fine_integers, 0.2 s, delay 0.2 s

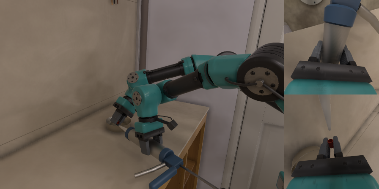R 859 -179 79, 40 52 -75, 41 63 66, 13. L 663 -21 71, -20 15 -97, 61 79 0, 49. Camera 551 641 480, 22 -93 -30, -97 -24 4
85916,-17909,7856,8026,26075,9542,1346,66274,-2111,7064,-9309,-27442,-1167,4897

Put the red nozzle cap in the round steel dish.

86052,-22571,8866,4982,27466,5141,9,66285,-2115,7336,-9300,-27436,-1214,3959
